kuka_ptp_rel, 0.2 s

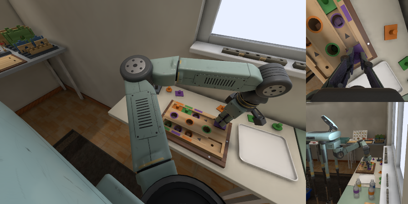R joints -52 104 79 122 82 96 46, 645 -50 75, 13 12 -98, 88 -46 6, 14. Torso joints 585. Base. Camera 223 43 514, 58 37 -73, 54 -84 0

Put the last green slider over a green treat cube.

PTP_REL {A1 -0.22, A2 -0.19, A3 0.29, A4 0.03, A5 0.33, A6 -0.18, A7 0.25}
GRIP(7.7)
